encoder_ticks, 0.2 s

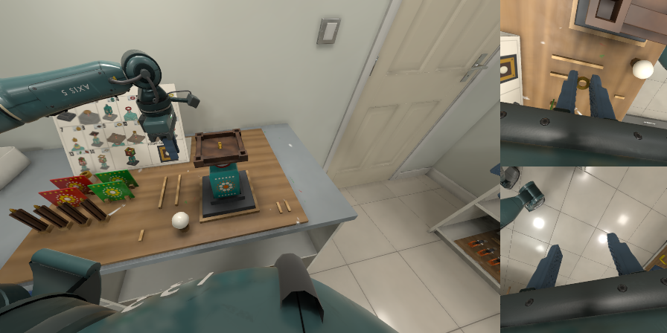R joints 106 73 -78 108 -76 114 -23, 379 -361 271, 0 1 -100, 88 -47 0, 63. L joints 105 63 -95 106 -81 96 -22, 433 306 182, 0 0 -100, -91 -41 0, 17. Torso joints 322. Base. Head 12 43. Camera 110 17 475, 72 15 -68, 21 -98 0
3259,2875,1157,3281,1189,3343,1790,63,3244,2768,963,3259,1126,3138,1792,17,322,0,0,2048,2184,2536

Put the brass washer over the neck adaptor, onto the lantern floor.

3260,2874,1158,3280,1189,3343,1790,63,3290,2712,991,3236,1177,3190,1834,0,321,0,0,2048,2184,2536
